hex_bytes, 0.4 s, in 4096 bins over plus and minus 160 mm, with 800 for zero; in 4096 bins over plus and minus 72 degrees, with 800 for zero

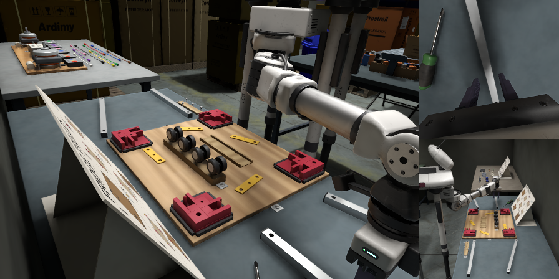R 247 371 275, 0 100 -1, 79 0 62, 43. Base. Camera 420, 2 45 89, 100 -5 0

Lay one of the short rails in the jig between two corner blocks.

9A28059418037FF80E9D0800800800
